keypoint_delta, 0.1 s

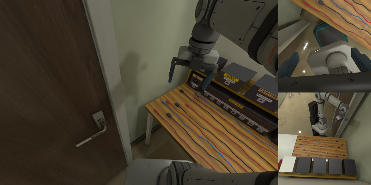R 178 280 328, -2 100 -6, 95 0 -33, 110. Base. Head 2 46. Camera 1472, 0 71 70, 100 0 0

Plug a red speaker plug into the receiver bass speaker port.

R500500499 B498501431
